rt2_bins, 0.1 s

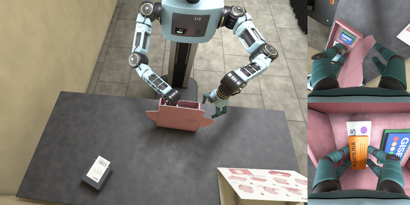R 509 -51 796, -1 0 -100, 2 100 0, 35, tips 18 -26 130, 19 26 130, -19 26 131, -19 -26 131. L 551 147 1018, 2 -10 -99, 84 53 -4, 69, tips 19 43 131, 19 -43 131, -19 -42 131, -19 43 131. Base. Camera 972 -67 1807, -46 -9 -88, -13 99 -3

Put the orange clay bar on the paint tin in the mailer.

0 128 128 126 128 128 128 208 128 128 128 128 128 128 128 128 128 128 128 128 133 129 129 127 127 108 96 128 128 128 128 128 128 128 128 128 128 128 128 128 128 128
